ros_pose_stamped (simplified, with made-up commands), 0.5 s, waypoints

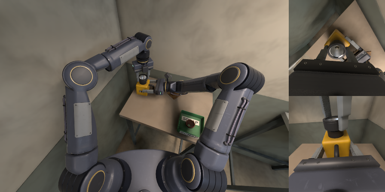R 547 -31 883, 27 94 -21, 96 -28 0, 78. L 554 -10 951, 0 1 -100, 32 -95 -1, 57. Base. Camera 49 -3 1407, 62 -2 -79, -3 -100 0
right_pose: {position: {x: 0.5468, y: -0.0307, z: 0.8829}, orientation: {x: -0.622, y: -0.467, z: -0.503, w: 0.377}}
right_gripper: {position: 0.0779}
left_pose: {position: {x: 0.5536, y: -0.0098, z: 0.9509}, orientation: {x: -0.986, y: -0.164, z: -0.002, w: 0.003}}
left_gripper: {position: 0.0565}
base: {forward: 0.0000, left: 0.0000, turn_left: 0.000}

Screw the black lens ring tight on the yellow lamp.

right_pose: {position: {x: 0.5466, y: -0.0304, z: 0.8830}, orientation: {x: -0.623, y: -0.469, z: -0.501, w: 0.376}}
right_gripper: {position: 0.0655}
left_pose: {position: {x: 0.5532, y: -0.0103, z: 0.9521}, orientation: {x: -0.998, y: -0.065, z: -0.001, w: 0.003}}
left_gripper: {position: 0.0696}
base: {forward: -0.0001, left: -0.0001, turn_left: 0.001}
